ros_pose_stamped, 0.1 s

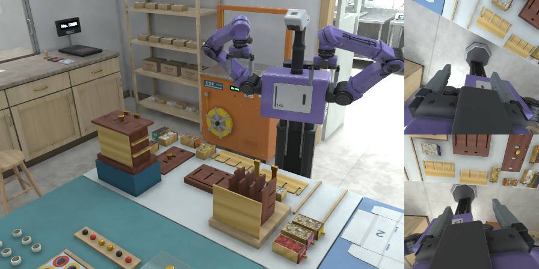R 372 -207 486, 0 0 -100, 0 -100 0, 94. L 321 161 455, 0 0 -100, 0 -100 0, 94. Base. Camera 1997 318 1009, -82 -37 -44, -39 92 -3
right_pose: {position: {x: 0.3716, y: -0.2070, z: 0.4857}, orientation: {x: -1.000, y: -0.001, z: 0.000, w: 0.001}}
right_gripper: {position: 0.0940}
left_pose: {position: {x: 0.3214, y: 0.1612, z: 0.4554}, orientation: {x: -1.000, y: 0.000, z: 0.000, w: 0.000}}
left_gripper: {position: 0.0940}
base: {forward: 0.0000, left: 0.0000, turn_left: 0.000}

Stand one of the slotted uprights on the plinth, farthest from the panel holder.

right_pose: {position: {x: 0.3705, y: -0.2068, z: 0.4864}, orientation: {x: -1.000, y: -0.001, z: -0.001, w: 0.001}}
left_pose: {position: {x: 0.3204, y: 0.1614, z: 0.4557}, orientation: {x: -1.000, y: 0.000, z: 0.000, w: 0.000}}
base: {forward: 0.0440, left: 0.0008, turn_left: 0.045}
